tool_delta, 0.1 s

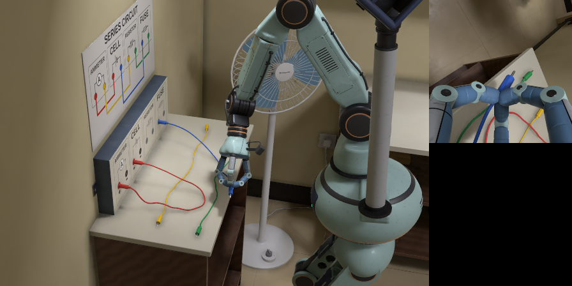R 71 1035 1381, -11 77 -63, -92 -31 -23, 1, tips 0 -10 133, 5 3 131, -8 6 133. Base. Camera 1122, 1 54 84, 100 -2 0

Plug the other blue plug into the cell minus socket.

R457524467483493520499t500508494i492495494m511492491 B500500500
